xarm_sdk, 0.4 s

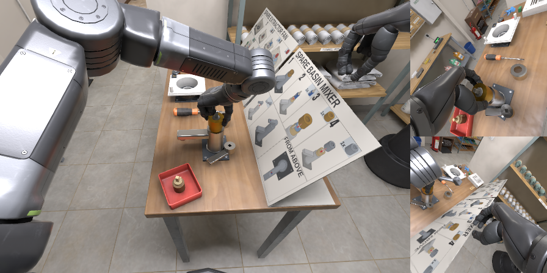R 521 -194 333, 0 0 -100, 87 49 0, 10, tips 15 34 124, 24 60 125, 6 59 125, -10 41 66, -22 39 59. L 523 90 143, 0 1 -100, -40 -92 -1, 41, tips 16 -16 124, 24 -72 125, 7 -72 125, -10 -43 56, -22 -42 51. Base. Head 13 46. Camera 85 17 547, 65 16 -74, 23 -97 -1
right.set_servo_cartesian([521.1, -193.7, 332.8, -179.9, 0.0, 119.1])
right.set_gripper_position(92)
right.move_thumb(14.8, 34.2, 124.5)
right.move_index(23.9, 59.9, 125.5)
right.move_middle(6.4, 59.4, 125.1)
right.move_ring(-10.2, 40.6, 66.3)
right.move_little(-21.7, 39.4, 59.3)
left.set_servo_cartesian([522.7, 90.1, 142.8, -179.7, 0.0, -23.4])
left.set_gripper_position(360)
left.move_thumb(15.7, -16.3, 124.4)
left.move_index(24.1, -71.6, 125.2)
left.move_middle(6.7, -72.4, 125.1)
left.move_ring(-10.1, -43.2, 55.8)
left.move_little(-21.7, -41.6, 51.0)
base.move(0.0, 0.0, 0.0)
head.move(13.2, 45.9)

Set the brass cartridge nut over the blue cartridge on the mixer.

right.set_servo_cartesian([521.6, -192.9, 333.0, -179.9, 0.0, 119.1])
right.set_gripper_position(90)
right.move_thumb(14.9, 34.6, 124.6)
right.move_index(23.4, 59.0, 124.8)
right.move_middle(6.2, 59.6, 125.5)
right.move_ring(-10.2, 40.6, 66.5)
right.move_little(-21.2, 39.5, 58.9)
left.set_servo_cartesian([522.5, 89.5, 141.6, -179.9, 0.0, -78.0])
left.set_gripper_position(228)
left.move_thumb(17.4, -50.4, 114.9)
left.move_index(21.6, -54.6, 121.2)
left.move_middle(6.0, -55.1, 119.3)
left.move_ring(-10.4, -42.8, 55.7)
left.move_little(-21.1, -40.9, 51.3)
